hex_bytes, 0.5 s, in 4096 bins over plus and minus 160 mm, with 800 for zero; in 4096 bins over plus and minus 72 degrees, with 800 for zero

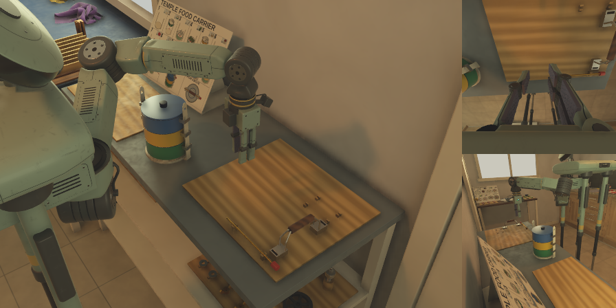R 25 776 971, 0 100 0, 53 0 -85, 35. Base. Camera 1742, 0 63 78, 100 0 0

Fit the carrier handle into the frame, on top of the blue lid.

92CD9C9C77F97F67B1AF3800800800
